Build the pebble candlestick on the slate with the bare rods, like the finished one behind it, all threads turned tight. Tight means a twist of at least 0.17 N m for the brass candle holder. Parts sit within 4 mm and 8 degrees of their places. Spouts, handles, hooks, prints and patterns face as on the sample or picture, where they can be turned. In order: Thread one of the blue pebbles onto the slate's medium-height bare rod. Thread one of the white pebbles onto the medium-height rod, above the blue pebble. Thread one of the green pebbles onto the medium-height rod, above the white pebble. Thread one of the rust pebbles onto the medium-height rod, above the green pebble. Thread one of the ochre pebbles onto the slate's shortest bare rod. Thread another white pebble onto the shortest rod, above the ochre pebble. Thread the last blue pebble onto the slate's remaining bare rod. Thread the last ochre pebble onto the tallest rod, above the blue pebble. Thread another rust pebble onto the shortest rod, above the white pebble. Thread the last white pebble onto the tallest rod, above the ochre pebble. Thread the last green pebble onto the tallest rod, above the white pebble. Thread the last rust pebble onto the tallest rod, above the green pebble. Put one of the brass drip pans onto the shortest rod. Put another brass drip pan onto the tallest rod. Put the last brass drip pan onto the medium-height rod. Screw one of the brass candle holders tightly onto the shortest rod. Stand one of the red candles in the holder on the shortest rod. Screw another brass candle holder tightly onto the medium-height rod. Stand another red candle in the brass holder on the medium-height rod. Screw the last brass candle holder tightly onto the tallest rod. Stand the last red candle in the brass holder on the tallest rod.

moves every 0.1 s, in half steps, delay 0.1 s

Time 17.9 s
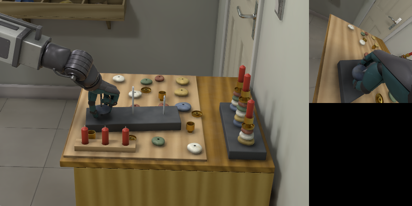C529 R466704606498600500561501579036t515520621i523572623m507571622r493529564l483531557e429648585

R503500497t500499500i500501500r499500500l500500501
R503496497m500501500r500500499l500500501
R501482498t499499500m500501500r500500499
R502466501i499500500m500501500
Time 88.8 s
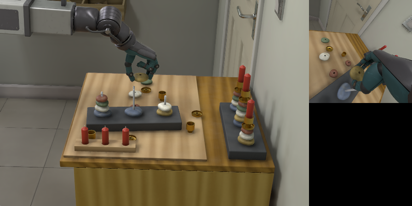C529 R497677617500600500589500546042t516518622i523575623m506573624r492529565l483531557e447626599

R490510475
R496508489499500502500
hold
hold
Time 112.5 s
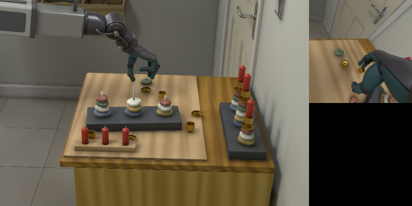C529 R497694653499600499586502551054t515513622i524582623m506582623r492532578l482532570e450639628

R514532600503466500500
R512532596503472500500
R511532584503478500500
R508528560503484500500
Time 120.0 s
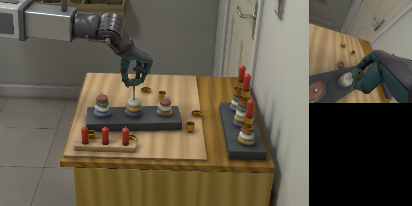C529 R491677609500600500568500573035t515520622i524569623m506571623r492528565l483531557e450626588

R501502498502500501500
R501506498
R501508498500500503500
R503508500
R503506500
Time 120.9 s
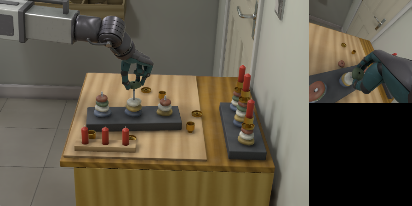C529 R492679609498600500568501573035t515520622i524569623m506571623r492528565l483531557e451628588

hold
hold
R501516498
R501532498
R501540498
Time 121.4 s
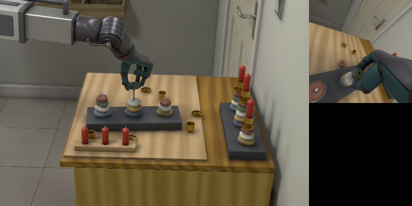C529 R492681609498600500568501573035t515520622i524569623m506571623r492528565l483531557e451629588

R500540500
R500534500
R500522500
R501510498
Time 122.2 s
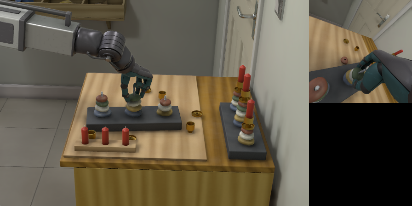C529 R492690608498600500568501573035t515520622i524569623m506571623r492528565l483531557e451637588

Rt500504500i500498500m500498500r500500499l501500500
R502498501t500500499i501500500m499500500r500500501l500500501
Ri500501500m499501500
R502494501t500500499
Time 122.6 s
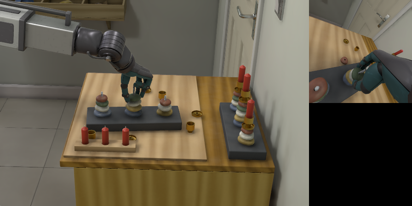C529 R492690609498600500568501573038t515518622i524570623m506572623r492529565l483531557e451637588

R502484507500502500500t500499500i500501500m500501500
R501474520498506499500t500497501i500503500m500503500
R501474551495510496500t500494501i500509500m500508500r500500503l500500502
R500484579494516495500i500510500m500508500r500499505l500501509
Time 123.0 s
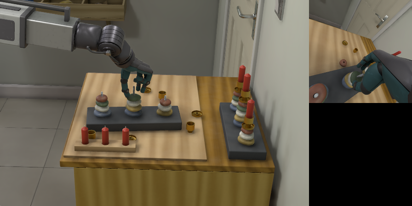C529 R492687611499600500570501572041t515517622i524571623m506573623r492529565l483531557e451634590

R499514589492522493500t501499500r499502509l500501507
R500548579492524491500r499502507l500500504
R501572551494520492500r499502505l500500505
R500582524494516495500t500501500r500501503l500501506
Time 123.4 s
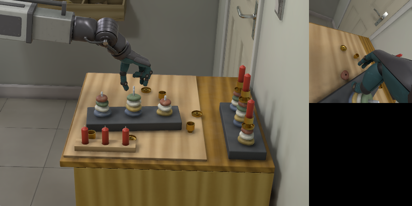C529 R491691629504600494580501560053t515513622i524581623m506581623r492530575l482531565e445636608

R500570506495512496500r500501502
R500548500497508497500r500501501l500501502
R500526497l500501501
hold
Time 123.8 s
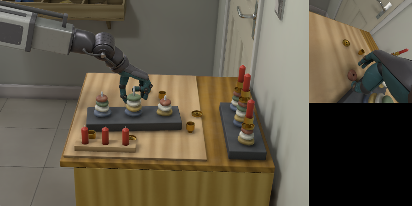C529 R491703630505599491584500554052t515514622i524581623m506581623r491531578l482532570e443648614

hold
Rl500500501
R500502500t500501500i500501500m500498500
R500512500i500503500m500499500
R501524498t500505499i499500500m500497499r500499499l501500500
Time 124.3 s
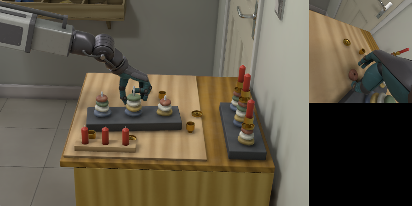C529 R491704630505599491585500553052t515514622i524581623m506581623r491532578l482532570e443649614

R501528498t500501500i500501500m500499500
R501526498i500498500l500500501
R501520498
R501516498
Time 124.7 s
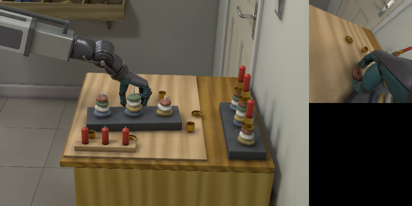C529 R491710630505599491585500553050t515516622i524582623m506579623r491531578l482532570e443653614

R501510498i500498500
Rt500503500i500501500m500498500l501501500
Rt500509499i500498500m500495499r500499497l501500498
Rt501515497i499495500m500492498r500499496l502499496
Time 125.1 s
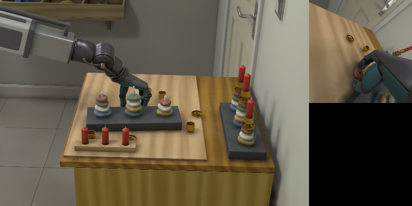C529 R491712630505599491585500553048t515516622i524581623m506578623r491531578l482532570e443655614

Rt501514497i499494500m500492498r500499496
Rt501510497i499492499m500493498r500499496l502500496
Rt500507498i500493499m500493499r500499496l502500496
Rt500508498i500493499m500490498r500499496l501499496
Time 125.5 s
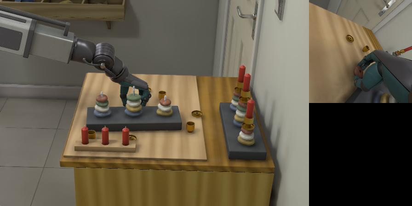C529 R491712630505599491585500553030t516529620i523576623m506572622r492530574l483531565e443655614

Rt500509498r500499496l501499496
Rt500510498r500499496l500499496
Rt500512497r500499496
Ri500495500r500499496l500501498
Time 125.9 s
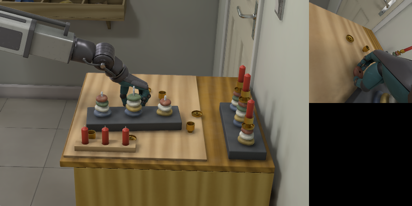C529 R491712630505599491585500553029t516528620i523574623m506570622r492529570l484530560e443655614

Rr500500496
R501500498
R501488498
R501470498t500513496i499494499m500490498r500501497l501500499
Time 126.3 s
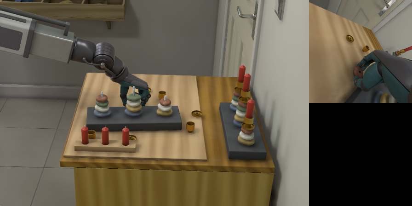C529 R491711630505599491585500553029t516528621i524574623m506570622r492528566l483531557e443654614

R503444500
R501422498
R501404493
R500396482
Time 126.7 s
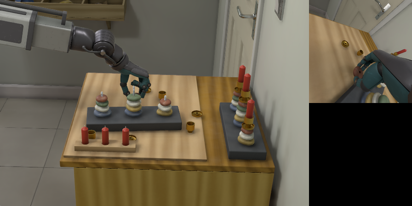C529 R491698630505599491585500553028t516528621i523573623m506569623r492529564l484531556e443646614

R500402460
R500416436
R499436419
R497458415
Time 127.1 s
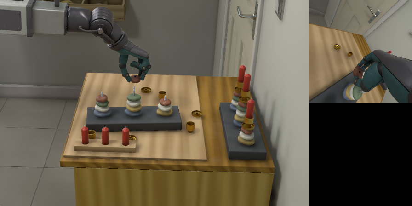C529 R491679620506599491585500553028t516528621i523573623m506569623r492529564l484531556e442629607

R499486435
R500506460
R500512482499500502500
hold
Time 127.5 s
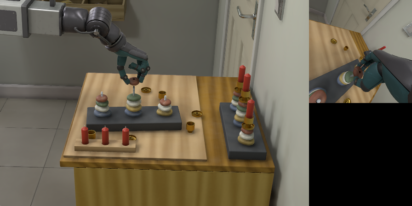C529 R490676608505599491585500553028t516528621i523573623m506569623r492529564l484531556e441625596

R501500498
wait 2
R502502501491500498500
R502506501486500495500
R500506503488500495500
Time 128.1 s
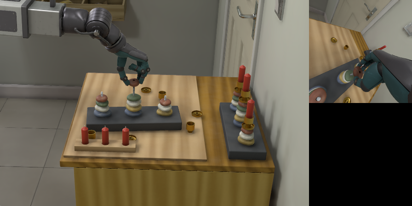C529 R491677608506599488585501553028t516528621i523573623m506569623r492529564l484531556e441626596

R502506501
R501506498
R501506498
R501506498
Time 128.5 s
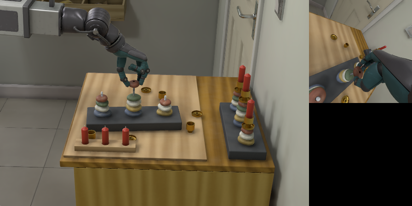C529 R491678608508598483585502553028t516528621i523573623m506569623r492529564l484531556e440627599

R503506500
R501506498t501514496m500490496l500500501
hold
hold
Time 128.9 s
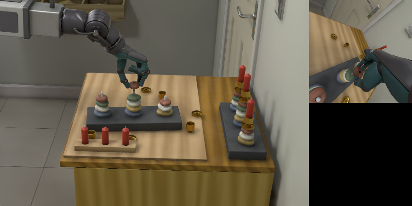C529 R491679608508598483585502553028t516528621i523573623m506569623r492529564l483531556e440628599

hold
R502516501
R502530501
R501532498
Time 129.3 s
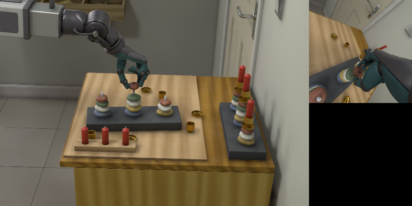C529 R491680608508598483585502553028t516528621i523573623m506569622r492529564l483531556e440629599

R501524498
R501514498
hold
hold
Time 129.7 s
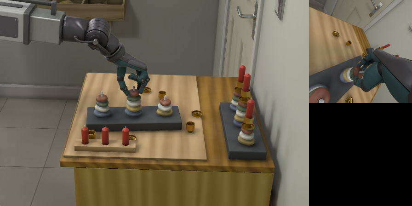C529 R491686608508598483585502553028t516528621i523573623m506569622r492529564l483531556e440633599

Rt501511497i500497500m500493498
R501498498t500504499i500499500m500498499r500500499
R501496498t500499500i500501500m500501500r500500501
R500494500r499500500
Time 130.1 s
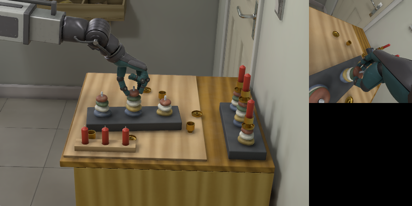C529 R491686608508598483585502553029t516527621i524573623m506569622r492529564l483531556e440633599

R500482500t500499500i500501500r500500499
R501468498m500501500r500500499
R501462498t500496500i500503500m500504500r500500502l500500502
R503466500t499491500i500507500m500508500r500500503l500499505
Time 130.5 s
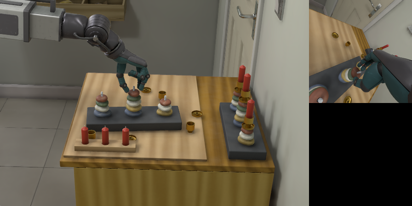C529 R491682608508598483585502553032t516526621i524575623m506570622r492529565l483531557e440630599

R503478500t499491501m500508500r499501509l499501507
Rl500500506
Ri501500500r499502506l500501507
Rt500498500i500499500r500502505l500501507
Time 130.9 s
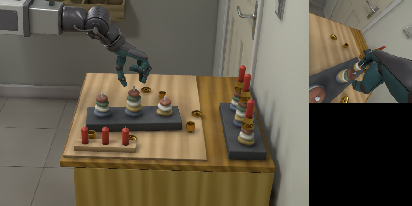C529 R491677608508598483585502553048t515517622i524581623m506579623r492529573l482531563e440626599

Rr500501502l500501502
Rt500497500i499503500m500496499l500501502
Rt500490501i497511499m499482493l500501502
Rt500481501i495518497m499467480r500500501
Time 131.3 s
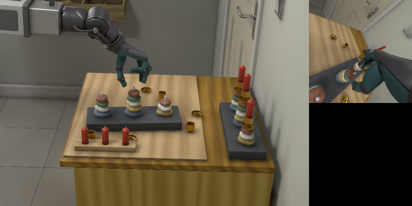C529 R491677608508598483585502553050t515515622i524581623m506580622r491531577l482532568e440626599

Rt500479500i495518496m500467472
Rt500485499i495512497m501479478l500500502
hold
Rm501495492
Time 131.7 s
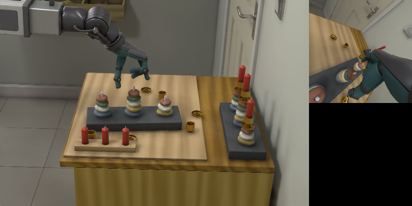C529 R491677608508598483585502553062t515495623i518600620m505544599r491531578l482532570e440626599

Rm501497494
R503502500t500501500i500499501
R517506505502500501500t500505500i500496502m500499498
R537510509t500508500i499493502
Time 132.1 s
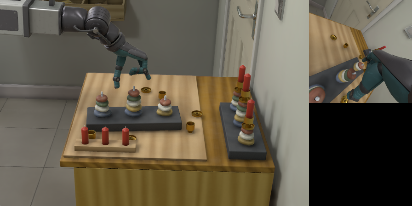C529 R491677608508598483585502553065t515490622i516603619m506537588r491531578l482532571e440626599

R562516514504500501500t500510500i499491503
R578520520506500502500t500510499i499491501
R591524524506500502500t500510493i500490494
R595526525506500502500t500511487i500490489
